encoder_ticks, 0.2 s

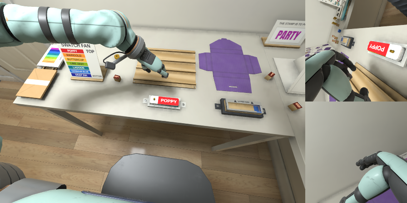R joints 87 85 -38 143 -156 93 -60, 488 -147 352, 58 70 -42, 78 -62 3, 81, tips 13 -10 103, 18 89 104, 3 90 105. L joints 97 63 -83 114 119 -46 -38, 474 47 92, 30 -10 -95, 31 95 0, 27, tips 14 -13 94, 13 -68 97, 5 -36 68. Torso joints 166. Base. Camera 183 10 458, 44 9 -90, 13 -99 -3
3040,3011,1621,3678,276,3103,1368,81,13,-10,103,18,89,104,3,90,105,3151,2762,1104,3348,3398,1530,1614,27,14,-13,94,13,-68,97,5,-36,68,166,0,0,2048

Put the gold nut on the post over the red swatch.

3040,3011,1621,3678,276,3103,1368,81,13,-10,103,18,89,104,3,90,105,3151,2762,1104,3347,3399,1529,1614,72,15,9,104,18,-87,104,5,-78,104,166,0,0,2048
